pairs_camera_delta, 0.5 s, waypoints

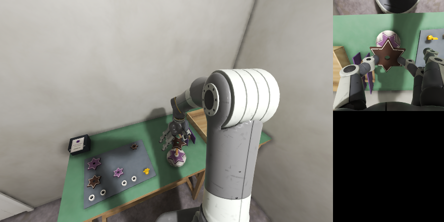R 68 183 809, 0 77 63, -95 20 -23, 50, tips 0 -38 176, 30 99 175, 0 35 178, -30 99 175. Base. Camera 854, 0 -78 -63

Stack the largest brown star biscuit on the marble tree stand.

position x=-1 y=+56 z=+46 grip=-15 thumb thumb_x=+0 thumb_y=+14 thumb_z=-4 index index_x=+0 index_y=+0 index_z=+0 middle middle_x=+0 middle_y=-23 middle_z=-7 ring ring_x=+0 ring_y=+0 ring_z=+0 | base forward=+0 left=+0 turn_left=+0.0
